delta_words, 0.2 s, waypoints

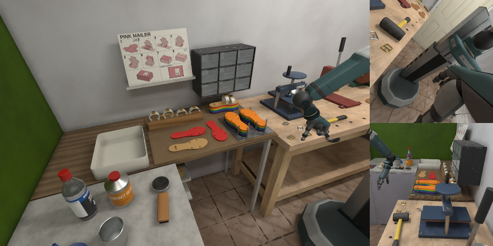R 607 568 685, -1 99 -14, 100 0 -4, 69, tips 15 -10 123, 15 104 124, 6 43 74. Base. Camera 1581, -3 54 84, 100 6 0

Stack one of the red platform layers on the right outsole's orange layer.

R left 1 tipaway 0 open 1t500500500i500500500m500500500 B545500497
